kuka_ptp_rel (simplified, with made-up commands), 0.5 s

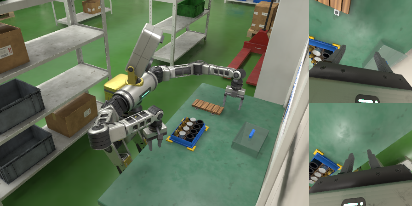R joints 121 60 -109 138 -74 84 -75, 291 -198 142, 0 0 -100, -51 -86 -1, 40. L joints 88 53 -75 70 93 -98 -66, 524 353 143, 2 -17 -98, 99 11 0, 86. Torso joints 388. Base. Camera 758 -1018 1059, -41 71 -57, 86 51 1

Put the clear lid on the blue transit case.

R: PTP_REL {A1 -0.04, A2 0.26, A3 -0.03, A4 0.09, A5 -0.12, A6 0.07, A7 -0.14}
L: PTP_REL {A1 0.29, A2 -6.92, A3 0.17, A4 -7.00, A5 -1.69, A6 5.06, A7 19.84}
